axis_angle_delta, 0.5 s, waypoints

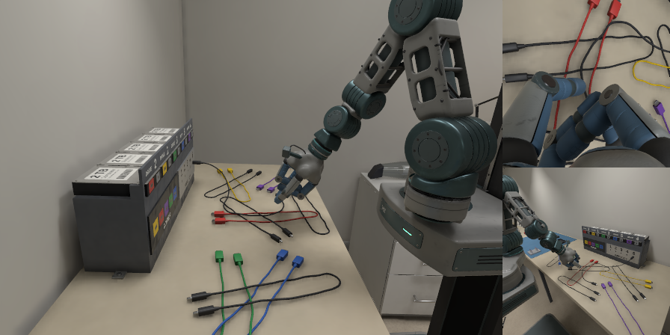R 416 -132 72, 52 -17 -84, -32 -95 -1, 9, tips 0 -14 157, -23 0 96, 0 14 158, 16 0 126. Base. Camera 574 665 434, -9 -94 -33, -100 8 3

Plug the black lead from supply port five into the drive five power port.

position: -0.8 -1.6 -0.4; rotation: -0.04 -0.07 -1.00 22.6; gripper: 0.8; thumb: 0.0 0.0 0.0; index: -0.1 0.0 0.1; middle: 0.0 0.1 -0.1; ring: 0.4 0.0 -0.5
base: 0.0 0.0 0.0
